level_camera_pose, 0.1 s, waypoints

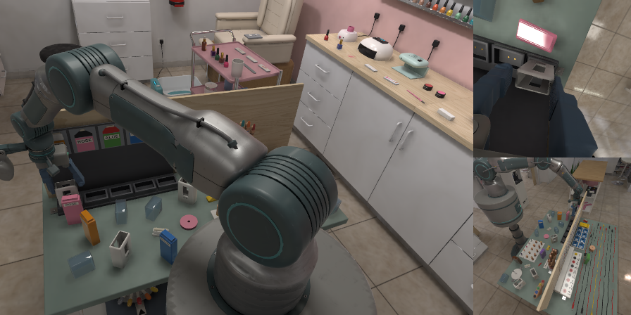R -473 777 730, -2 100 3, -91 0 -42, 66. Base. Camera 878, 7 63 77, 99 -12 0
R382694432498600503409500458066 B500500500

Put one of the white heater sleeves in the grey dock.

R384687432499600504409501459066
